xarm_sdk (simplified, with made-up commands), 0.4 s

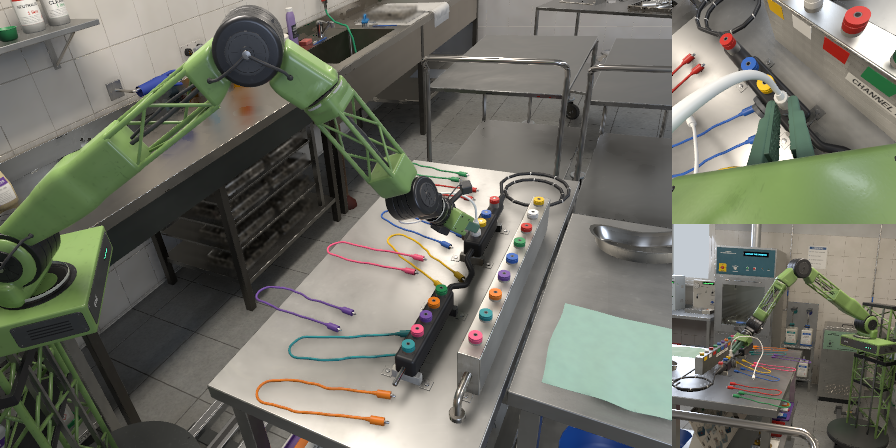R 1096 -126 91, 74 20 -64, 26 -97 0, 12. Base. Camera 566 -1116 829, 16 83 -53, 96 -25 -12
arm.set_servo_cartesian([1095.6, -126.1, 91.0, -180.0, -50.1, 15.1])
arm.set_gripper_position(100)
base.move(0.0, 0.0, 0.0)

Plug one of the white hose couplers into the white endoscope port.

arm.set_servo_cartesian([1095.6, -126.3, 91.0, -180.1, -50.1, 15.1])
arm.set_gripper_position(232)
